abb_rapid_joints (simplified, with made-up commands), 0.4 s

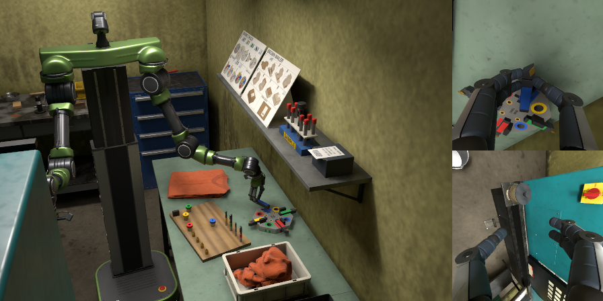R joints 11 42 73 0 -113 -5, 778 -341 368, 67 -7 -74, 74 -7 67, 70, tips 0 -44 146, 12 43 147, -12 43 147. L joints 54 17 67 -34 -71 -107, 342 664 74, 4 -5 -100, -48 87 -7, 14, tips 0 16 144, 12 -15 147, -12 -15 147. Torso joints 798. Base. Camera 2133 -184 1386, -83 31 -46, 36 93 -1
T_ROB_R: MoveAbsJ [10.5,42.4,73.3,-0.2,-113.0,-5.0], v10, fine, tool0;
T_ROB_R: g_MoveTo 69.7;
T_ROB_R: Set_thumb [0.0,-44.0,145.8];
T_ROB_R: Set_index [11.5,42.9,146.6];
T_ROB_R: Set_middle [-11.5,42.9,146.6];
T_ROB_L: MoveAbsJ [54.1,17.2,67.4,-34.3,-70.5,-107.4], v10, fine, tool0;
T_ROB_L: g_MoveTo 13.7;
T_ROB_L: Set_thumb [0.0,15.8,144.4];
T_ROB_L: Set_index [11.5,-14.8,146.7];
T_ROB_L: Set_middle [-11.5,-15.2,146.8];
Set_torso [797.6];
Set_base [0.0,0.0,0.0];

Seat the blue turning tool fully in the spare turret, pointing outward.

T_ROB_R: MoveAbsJ [10.5,42.4,73.2,-0.2,-113.0,-5.0], v10, fine, tool0;
T_ROB_R: g_MoveTo 70.3;
T_ROB_R: Set_thumb [0.0,-45.0,145.8];
T_ROB_R: Set_index [11.5,43.5,146.7];
T_ROB_R: Set_middle [-11.5,43.5,146.7];
T_ROB_L: MoveAbsJ [58.3,17.9,64.0,-23.2,-51.3,-133.9], v150, fine, tool0;
T_ROB_L: g_MoveTo 0.0;
T_ROB_L: Set_thumb [0.0,-7.2,133.4];
T_ROB_L: Set_index [11.5,7.1,136.8];
T_ROB_L: Set_middle [-11.5,5.1,137.5];
Set_base [-0.1,-0.2,0.0];
